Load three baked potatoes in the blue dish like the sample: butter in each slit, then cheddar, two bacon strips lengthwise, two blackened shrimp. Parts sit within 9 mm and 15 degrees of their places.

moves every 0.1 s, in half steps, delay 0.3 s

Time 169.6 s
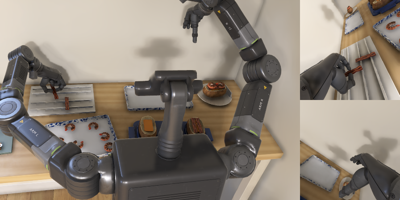C539 R554625514500600500481500598096t515488623i521606624m504606625r487607622l472604602e610626457 L417705504500600501413501451003t518467607i519442608m506456566r491460559l479460553e408666420

hold
L510490495500502500500
L525478488500504500500
L548468480500506500500
L571466470500510500500
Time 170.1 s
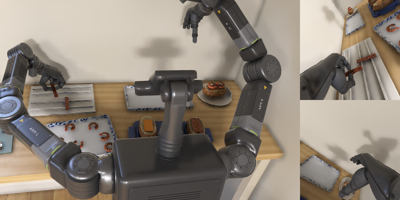C539 R554625514500600500481500598096t515488623i521606624m504606625r487607622l472604602e610626457 L417704504500600501413500451003t518467607i519442608m506456564r490458557l478459552e408666420

L592472459500512500500
L606476454500512500500
L612480453500510500500e486494477
L612482453498512498500e493490487
L612484451498512498500
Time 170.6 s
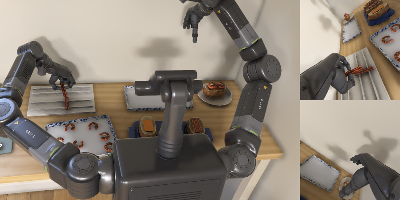C539 R554625514500600500481500598096t515488623i521606624m504606625r487607622l472604602e610626457 L434698497500600501409500458003t518467607i519442608m506456564r490457557l478459552e404665415

L612486453498512498500
L614488451500510500500
L614490451500512500500
L614492451500512500500e513490519
L612494453500512498500e518488526
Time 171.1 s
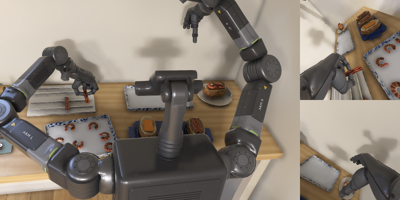C539 R554625514500600500481500598096t515488623i521606624m504606625r487607622l472604602e610626457 L460694486500600500406500466003t518467607i519442608m506456564r490457557l478459552e404663413

L612498453500510498500e522488530
L614498453500512498500e527492536
L614502451500512500500e535492543
L612502451500512500500e539490545
L610506451500510500500e544490548
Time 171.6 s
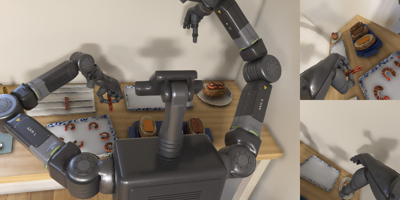C539 R554625514500600500481500598096t515488623i521606624m504606625r487607622l472604602e609627457 L486694476500600500403500475003t518467607i519442608m506456564r490457557l478459552e408661419

L610512453500510500500e548492550
L604516456500512498500e554496550
L594522459500512498500e552498546
L571526468500510498500
L548528478500510500500
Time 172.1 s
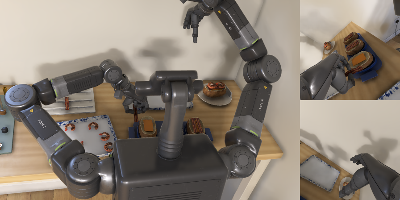C539 R554625514500600500481500598096t515488623i521606624m504606625r487607622l472604602e609626457 L509696466500600500401500483003t518467607i519442608m506456564r490457557l478459552e416659428

L525524486500508500500
L511516493
L502506496
hold
hold
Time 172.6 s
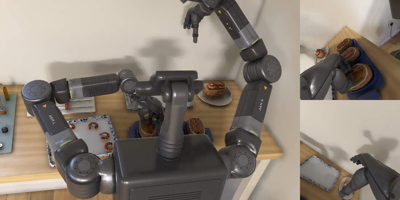C539 R554625514500600500481500598096t515488623i521606624m504606625r487607622l472604602e609627457 L523702460500600500400500491003t518467607i519442608m506456564r490457557l478459552e425660436

hold
hold
L496500498
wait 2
L498498498
hold
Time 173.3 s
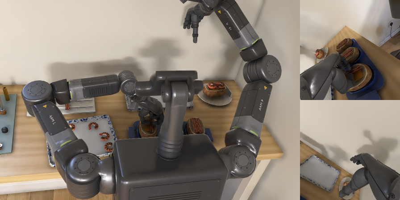C539 R554625514500600500481500598096t515488623i521606624m504606625r487607622l472604602e609627457 L523703460500600500400500491003t518467607i519442608m506456564r490457557l478459552e425660436

hold
Lt500499499i500503499
Lt501500500i500501500
Lt500501500i500499500
Lt500502500i500498499
Lt500503500i500497500
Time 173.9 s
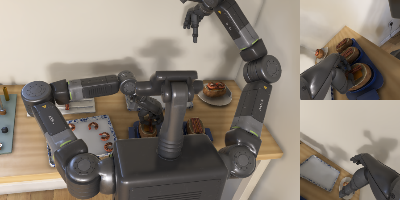C539 R554625514500600500481500598096t515488623i521606624m504606625r487607622l472604602e609627457 L523703460500600500400500491003t518467607i519442609m506456564r490457557l478459552e425661436

Lt499503500i499494500m500501504r500502503l500502502
Lt499501500i499496500m500500506r500502504l500502503
Lm500500506r500503504l500501502
L500490498m500500505r500502503l501500502
L498478498m500500504r500500502
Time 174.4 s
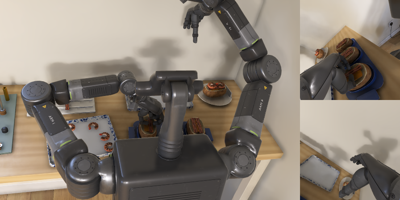C539 R554625514500600500481500598096t515488623i521606624m504606625r487607622l472604602e609627457 L523703460500600500400500491009t518471607i518436608m506456568r490459560l478460554e425661436

L486466505t500503500i500497500m500500502r500500502l500500502
L461466513500498500500m500500501r500500502l500500502
L432470525m500500501r500500502
L407480533500496500500l500500502e447506456
L395488536500496500500r500499501e444508449
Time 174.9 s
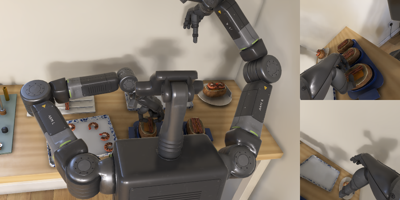C539 R554625514500600500481500598096t515488623i521606624m504606625r487607622l472604602e609627457 L520698461500600500400500491013t517472607i518434608m506456573r490461564l478460557e424659435

L391492537500494500500r500499501
L391496537500494500500
L391498539l501501501
L393502540500496502500
L393502540500494502500e474510468
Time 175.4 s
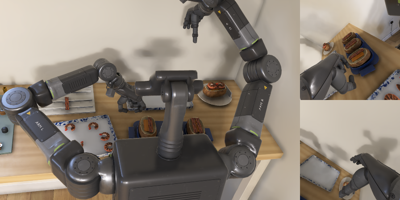C539 R554625514500600500481500598096t515488623i521606624m504606625r487607622l472604602e610627457 L497695470501600500401501487014t517473607i518433608m506456574r490460566l478460559e412662424

L391504539e476506468
L393504540500494500500e482504474
L393508540e487506481
L393510540500494500500
L393512538
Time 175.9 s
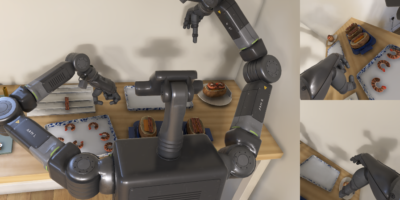C539 R554625514500600500481500598096t515488623i521606624m504606625r487607622l472604602e610626457 L471696480500600500401500483014t517473607i518433608m506456574r490460566l479461560e405664416

L393514538500494502500
L399516538
L405518537502494502500
L419520530
L438522521500494502500e507500513
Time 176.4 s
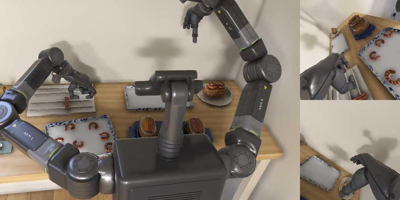C539 R554625514500600500481500598096t515488623i521606624m504606625r487607622l472604602e610626457 L448699488501600499402501480014t517473607i518433608m506456574r490460566l479461560e404666414

L463516513
L484512505
hold
L500502498
hold
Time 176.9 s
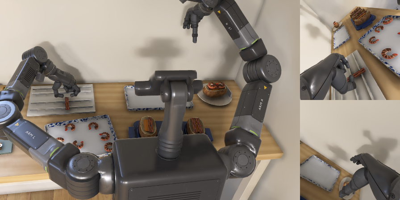C539 R554625514500600500481500598096t515488623i521606624m504606625r487607622l472604602e610626457 L432704494500600499403500476014t517473607i518433608m506456574r490460566l479461560e405667416

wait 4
L504496498
L506496498
hold
hold
hold
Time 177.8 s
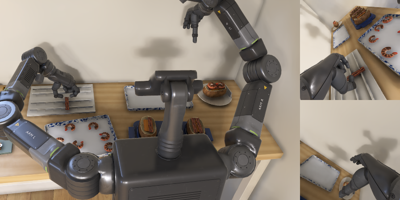C539 R554625514500600500481500598096t515488623i521606624m504606625r487607622l472604602e610626457 L432705494500600499403500476014t517473607i518433608m506456574r490460566l479461560e405667416

L500520498502500500500
L500542498
L500550496
L502538496
L502518498
